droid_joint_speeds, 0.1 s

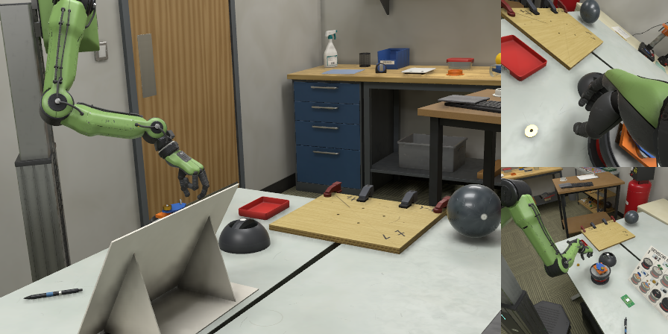R joints -20 27 97 -48 54, 360 -358 863, 3 8 -100, 80 -60 -2, 31, tips 15 24 124, 24 70 125, 7 70 125, -10 40 66. Torso joints 904. Base. Camera 133 -2298 1446, 20 95 -25, 97 -22 -5

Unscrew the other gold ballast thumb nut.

[-0.08, 0.44, 0.36, -0.93, 1.22, 0.67, 0.000, 0.000, 0.000, 0.000, 0.000, 0.000, 0.000, 0.000, 0.000, 0.000, 0.000, 0.000, 0.000, 0.000, 0.000, 0.00]
